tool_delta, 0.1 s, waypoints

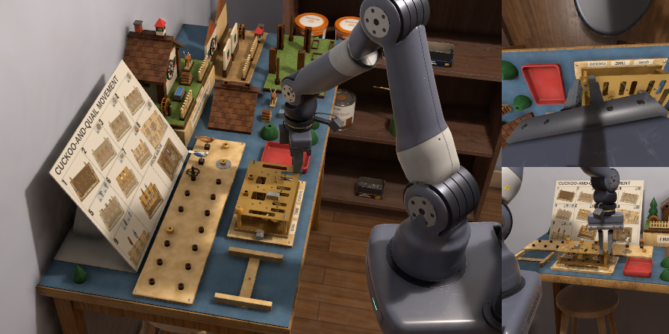R 115 1077 1253, 1 100 0, 5 0 -100, 16. Camera 1160, 0 65 76, 100 0 0

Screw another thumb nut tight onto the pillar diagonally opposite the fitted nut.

R499501500500500575493
